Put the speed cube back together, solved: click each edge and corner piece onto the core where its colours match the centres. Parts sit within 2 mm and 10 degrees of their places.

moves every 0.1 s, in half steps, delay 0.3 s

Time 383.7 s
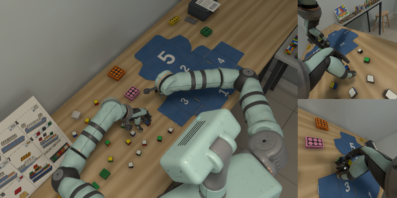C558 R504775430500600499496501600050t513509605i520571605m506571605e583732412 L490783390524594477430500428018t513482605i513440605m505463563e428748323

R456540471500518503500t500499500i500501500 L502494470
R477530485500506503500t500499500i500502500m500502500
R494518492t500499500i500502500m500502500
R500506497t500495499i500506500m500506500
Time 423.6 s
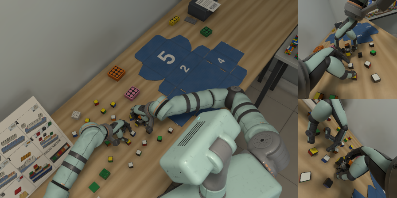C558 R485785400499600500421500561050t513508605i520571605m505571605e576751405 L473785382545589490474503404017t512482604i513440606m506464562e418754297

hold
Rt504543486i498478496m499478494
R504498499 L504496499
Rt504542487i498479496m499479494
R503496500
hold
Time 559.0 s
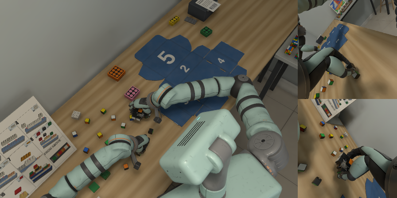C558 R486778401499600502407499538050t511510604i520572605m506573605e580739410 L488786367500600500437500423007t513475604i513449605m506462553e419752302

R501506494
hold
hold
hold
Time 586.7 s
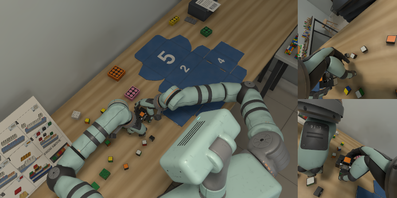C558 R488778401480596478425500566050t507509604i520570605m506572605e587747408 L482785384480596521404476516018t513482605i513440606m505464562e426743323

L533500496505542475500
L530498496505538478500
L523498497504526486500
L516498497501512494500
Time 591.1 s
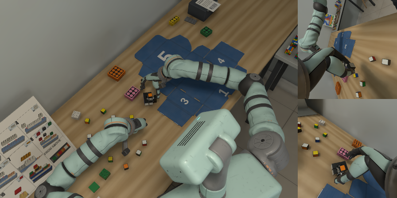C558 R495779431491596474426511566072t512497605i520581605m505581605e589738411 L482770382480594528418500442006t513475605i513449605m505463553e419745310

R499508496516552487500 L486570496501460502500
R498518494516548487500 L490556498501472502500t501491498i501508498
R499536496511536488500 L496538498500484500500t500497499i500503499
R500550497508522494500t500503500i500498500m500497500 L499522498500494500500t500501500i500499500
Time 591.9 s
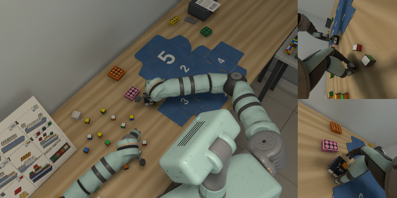C558 R495787432499600500486500599071t512498605i520581605m505581605e574737410 L475796381469594514461500408008t513476605i513448606m505462553e427764303

R500498497t501518499i499493500m500493499 Lt500505500i500493500m500500503
Rt503538491i498484498m499484496 Lm500501503
Rt505552480i498477495m499477492 Lm500500505
L502496499m500500505
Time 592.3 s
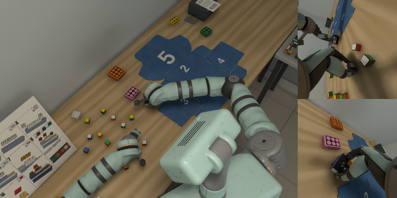C558 R495791432500600500488500599053t512506605i520571606m506571606e573739409 L475796381469594514461500408012t512479605i513445606m505462553e427764303

R502500499t505551479i498473494m499473491 L503490497m500500505
L503480497m500500502
L497462500499498498500m500500502
Rt505548480i499473494m500474491 L487450500498494494500
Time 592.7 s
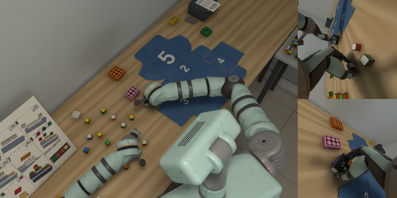C558 R495791431500600500488500599050t513509605i520571605m505571605e573739409 L475796381469594514461500408018t512482605i513439606m505463558e427764303

R502492499t504545483i499475495m501476492 L457456504495484481500
R500480497500498500500t503541487i499478497m501478494 L422470512490474469500m500500501
R494462489497494500500t503538489i499480497m500480495 L402480516488470460500
R487448477493486498500t503537490i499481497m499481495 L392486516490468456500
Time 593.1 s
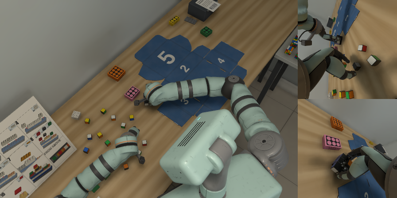C558 R495791431500600500488500599050t513509605i519571605m504571605e573739409 L474790380470595512463500407019t512482605i513439606m505463561e425761304

R473448457485472494500t503535490i499482497 L390492514495466455500
R459458440478460492500t503535491 L392496513497466456500
R452468431479452494500 L396498512500468459500
R448476424483448495500t504543486i498478496m499478493 L406500512502472465500
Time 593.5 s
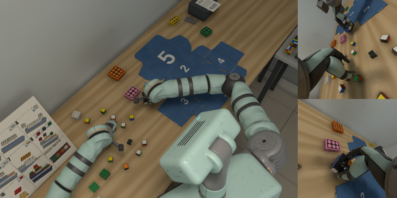C558 R493784429500600497482503598050t512508605i520571605m506571605e573736410 L454785383498600501484500401019t512482605i513439606m505463562e417754296

R447488419492446496500t505546483i498476495m499476492 L435502506502482477500
R447498416498444501500t505547482 L466500502501490489500
R450510417505446509500 L486498501
R453520420510448515500t505546483m499476493 L496496501
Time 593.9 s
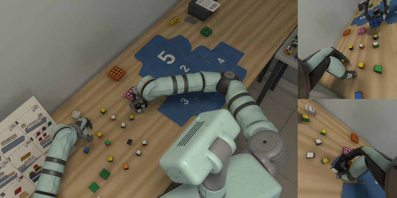C558 R483778414509598485450518585050t512508605i520570605m506571605e566733409 L432785386529596503508501400019t512482605i513439606m505463562e415752289

R459526428512454518500
R465528435512460521500t504544485i498478496m499477494
R476520455507474515500t504541487i498479497m498479494
R486510473504488507500t504539488i498480497m498480495
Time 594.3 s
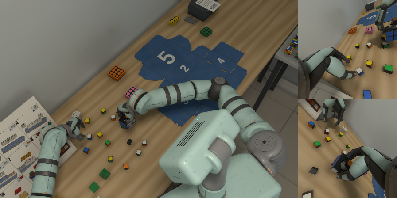C558 R471780396510599493419512557050t512508605i520570605m506571605e558739405 L427786387534594505513500401019t512482605i513439606m505463562e415752288

R494504487t504538489i498481497
R499500493500498503500m500481495
Rt503538489m500480495
Rt503539489
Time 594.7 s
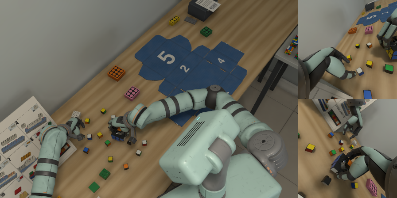C558 R464785386501600500408500540050t513508605i520571605m505571605e556745402 L427786387534594505513500401019t512482605i513439606m505463562e415752288

Rt503540488i499480497
hold
hold
hold
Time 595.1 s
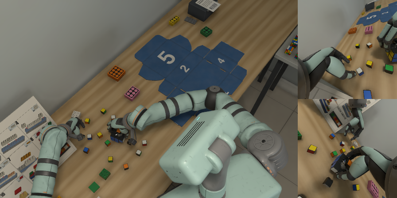C558 R464785385499600500408499539050t513508605i520571605m506571605e556746402 L427786387534594505513500401019t512482605i513439606m505463562e415752288

L504496499
R506496501
L504496499
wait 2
R505506496502502499500 L510508497
R511516494502504499500 L518522493500498500500
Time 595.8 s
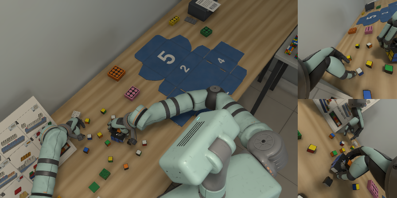C558 R464785385499600500408499539050t513508605i520571605m506571605e557746402 L427786387534594505513500401019t512482605i513439606m505463562e415752288

R518518490500504500500 L521532494
R525516490 L521536494500498500500t500497500i499504500
R525514490 L515530496t501494500i500506500
R521506491 L507520499t500495500i500506500
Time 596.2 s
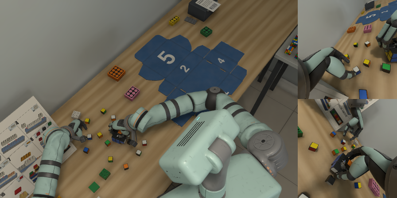C558 R466788385500600501409500541050t513508605i520571605m506571605e557747402 L429789386534594505513500401019t512482605i513439606m505463562e416754288

R515500493502500506500 L502510499t500495500i500507500
R513496494506500513500 L502502499t500496500i501507500
R518492493513500525500 Lt500496500i501507500
R521492491518500537500 L504494499t500499500i500503499
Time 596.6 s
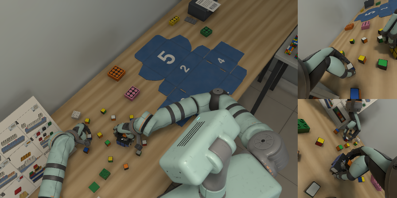C558 R470791383499600501409499541050t513508605i520571605m506571605e560750402 L432796386534594505514500401011t513478605i513444606m505463562e418758287

R524492488521500548500 L507486499500500503500t500495499i500507498
R527494489522500549500e570556479 L513476500501502507500t501490497i501510496m500500497
R527500489520500543500e564548477 L518464503501502517500t501487496i502511496e497492513
R522506489516500536500e552542475 L521456506499500527500t501488496
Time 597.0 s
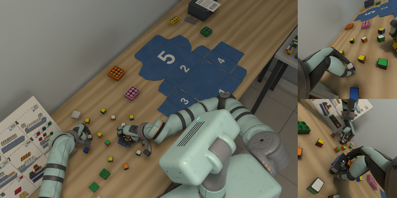C558 R473789382477597511412474540050t513508605i520571605m506571605e569756401 L432796386534594505514500401008t513477605i513448606m505463562e418758287

R516514492509500521500t503540487i498479496m499479494e535530479 L515464509495494538500t501487496i502512496m500500497
R511522494504500507500t503544485i498476496m499476493e518518488 L506476511494490546500t501488497
R507526496t504546482i498472494m499472491e509510492 L500482513495496551500m500500497
R504526499t506546480 L497486515493508552500
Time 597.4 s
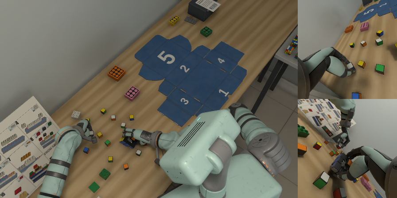C558 R477789380449583524424444534050t513509604i520572605m506572605e582767396 L434789387518598504514502401006t513475604i513449605m505463559e417755289

R503526500i497468494 L497488515495520551500
Rt507544480 L499490511497528547500m500500498
L498490507500534541500
R500516500 L497490505503540539500
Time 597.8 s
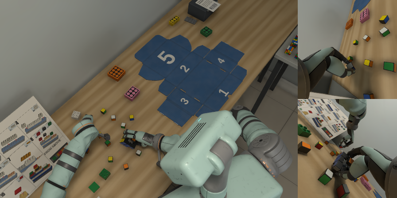C558 R478790379447581525426442533050t511515604i522576605m507577605e585769395 L433785390480598501512503401007t513475605i513449605m505463556e417752297

R497506503 L497492505505544535500m500500498
R494496502496500495500 L497494505508546529500
R489480506494500489500 L497492503510548528500
R485464510491500479500 L494492499510546525500
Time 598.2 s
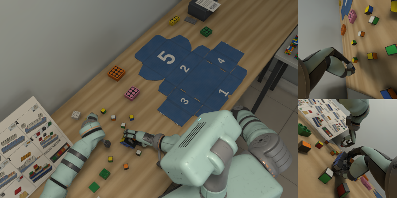C558 R478790379447581524426442534050t511516603i521577605m506578605e585769395 L431783392451587512483503402007t513475605i513449606m505463555e417750298

R491448520488498469500i498471495m498471492e457434543 L496494498509538521500
R501442536485498463500t505545481i498473496m498473493e465410552 L499494498507528515500
R517452566484498464500t505543483i498474496m499474493 L502494499504516507500
R537464593483498467500t505542484i498475497m499475494
